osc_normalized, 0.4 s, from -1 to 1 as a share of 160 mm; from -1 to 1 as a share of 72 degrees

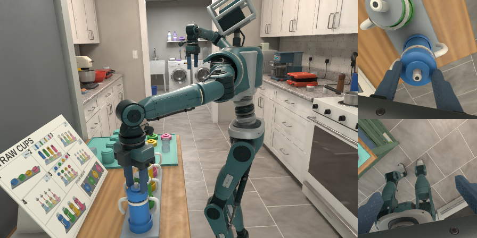R 316 -156 371, 0 0 -100, 0 -100 0, 110. L 148 779 144, 0 1 -100, -97 24 0, 45. Base. Camera -205 1281 522, 38 -87 -30, -92 -39 -3

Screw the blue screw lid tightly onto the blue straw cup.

[0.000, 0.000, 0.000, 0.000, 0.000, 0.000, -1.00, 0.000, 0.000, 0.021, 0.006, -0.003, 0.482, 0.18, 0.000, 0.000, 0.000]
